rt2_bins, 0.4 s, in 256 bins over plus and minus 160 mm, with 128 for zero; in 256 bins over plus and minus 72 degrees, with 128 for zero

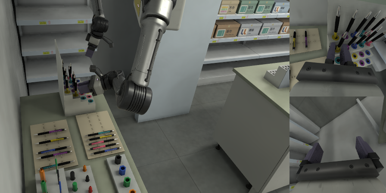R 303 -221 143, 31 -4 -95, 13 99 0, 94. L 328 170 150, 93 -10 -36, -9 -100 4, 17. Base. Camera 249 1186 871, -17 -79 -59, -98 12 12

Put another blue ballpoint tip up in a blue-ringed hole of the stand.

0 128 128 128 128 128 128 0 127 160 117 99 148 159 209 128 128 128
